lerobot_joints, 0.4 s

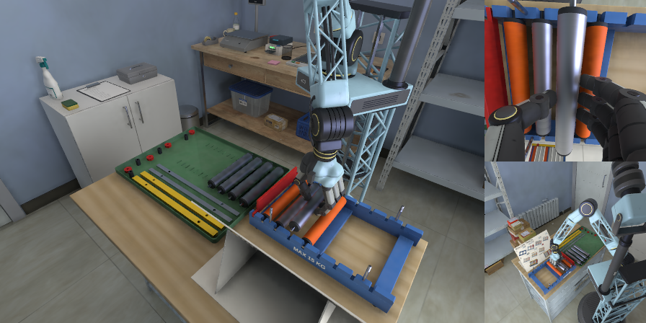R joints -30 42 25 114 -30 35 -41, 424 443 108, -5 -6 -100, -46 89 -3, 29, tips 0 -24 175, 30 28 178, 0 28 178, -30 28 178. Torso joints 626. Base. Camera 860 930 715, -30 -74 -60, -93 38 0
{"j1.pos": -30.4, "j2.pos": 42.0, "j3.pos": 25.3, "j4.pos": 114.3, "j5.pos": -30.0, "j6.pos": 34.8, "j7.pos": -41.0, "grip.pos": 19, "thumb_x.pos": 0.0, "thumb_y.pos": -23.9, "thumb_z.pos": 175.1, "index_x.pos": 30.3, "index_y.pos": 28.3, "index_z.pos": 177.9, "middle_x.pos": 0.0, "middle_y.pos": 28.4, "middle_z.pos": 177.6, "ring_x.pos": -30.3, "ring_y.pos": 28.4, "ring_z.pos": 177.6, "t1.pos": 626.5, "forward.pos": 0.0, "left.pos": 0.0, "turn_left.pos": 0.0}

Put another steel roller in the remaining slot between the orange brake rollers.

{"j1.pos": -31.1, "j2.pos": 42.0, "j3.pos": 24.5, "j4.pos": 114.4, "j5.pos": -30.4, "j6.pos": 34.7, "j7.pos": -40.1, "grip.pos": 9, "thumb_x.pos": 0.0, "thumb_y.pos": 1.7, "thumb_z.pos": 163.7, "index_x.pos": 30.3, "index_y.pos": 11.9, "index_z.pos": 173.0, "middle_x.pos": 0.0, "middle_y.pos": 12.9, "middle_z.pos": 172.9, "ring_x.pos": -30.3, "ring_y.pos": 12.9, "ring_z.pos": 172.8, "t1.pos": 626.5, "forward.pos": -0.1, "left.pos": 0.0, "turn_left.pos": 0.0}
